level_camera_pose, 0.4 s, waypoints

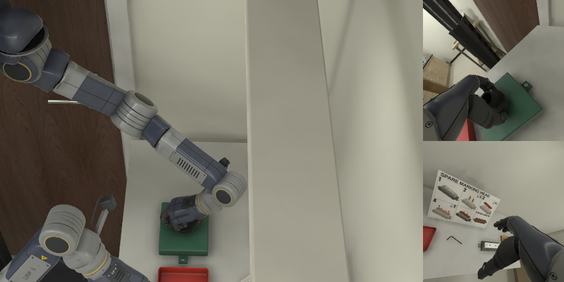R -120 1262 579, 0 100 0, 91 0 -42, 96, tips 15 -12 123, 21 106 124, 4 106 125, -13 107 122, -28 104 102. L -32 1613 966, 0 100 -1, 99 0 -15, 53, tips 22 -13 125, 25 -82 126, 5 -80 125, -10 -43 56, -22 -42 51. Base. Camera 1664, 2 79 61, 100 -2 0
R470816395500600500591500458096t500500500i500500500m500500500r500500500l500500500 L492903491500600499599500485053t500500500i500500500m500500500r500500500l500500500 B500500500

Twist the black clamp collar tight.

L492903492500600500597500522067t495508500i499493500m501493500r500501502l500501501
